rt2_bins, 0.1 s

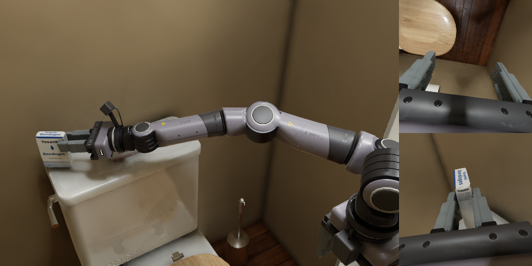R 666 -721 101, 82 -55 -14, -56 -83 -1, 26. L 401 -43 246, 0 0 -100, 0 100 0, 94. Camera 774 152 835, -37 -66 -65, -87 49 0

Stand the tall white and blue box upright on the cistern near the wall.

0 125 126 132 126 125 130 193 128 128 128 128 128 128 0
